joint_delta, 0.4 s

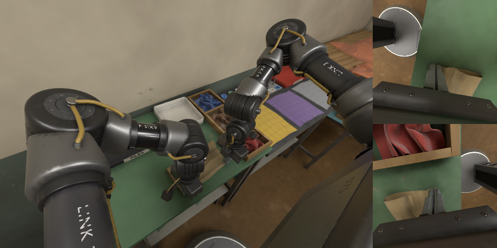R joints 99 22 -126 132 -59 -14 103, 365 -192 13, 0 -1 -100, -100 0 0, 2. L joints 96 -3 -116 116 -64 -6 116, 366 20 13, 0 0 -100, 100 0 0, 2. Torso joints 755. Base. Camera 198 175 615, 52 -43 -74, -60 -80 5

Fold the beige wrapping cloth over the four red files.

R523511513497498548493501 L514515517498499536490503 B500500500
